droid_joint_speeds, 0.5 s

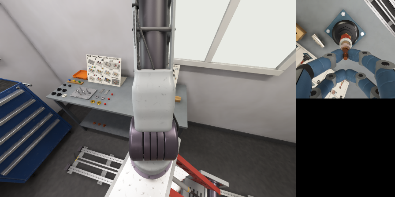R joints 65 27 117 1 35 -121, 399 -437 1050, 1 0 -100, 57 82 0, 4, tips 18 -9 146, 18 10 147, -18 5 145, -18 -5 145. Torso joints 545. Base. Camera 160 117 1518, 28 -63 -72, -91 -41 0

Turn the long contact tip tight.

[0.07, 0.00, 0.01, 0.00, -0.02, 1.79, 1.00, 0.000, 0.000, 0.000, 0.000, 0.000, 0.000, 0.000, 0.000, 0.000, 0.000, 0.000, 0.000, 0.000, 0.000, 0.000, 0.000]
